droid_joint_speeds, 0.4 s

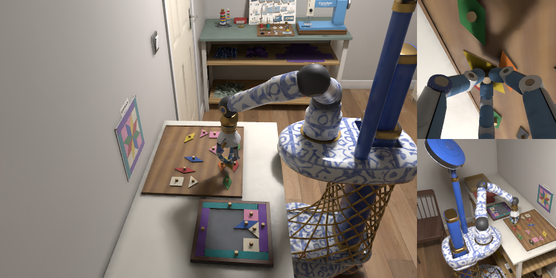R joints -72 54 -70 121 64 56 14, 430 124 865, 1 -1 -100, 67 -74 1, 7, tips 0 -11 146, 10 6 146, -9 6 146. Torso joints 531. Base. Camera 377 1150 1717, 10 -80 -59, -99 -9 -5

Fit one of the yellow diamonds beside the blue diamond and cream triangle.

[-0.47, 0.04, 0.13, -0.29, -0.12, 0.04, 0.17, 1.00, 0.000, 0.000, 0.000, 0.000, 0.000, 0.000, 0.000, 0.000, 0.000, 0.000, 0.000, 0.000, 0.000]
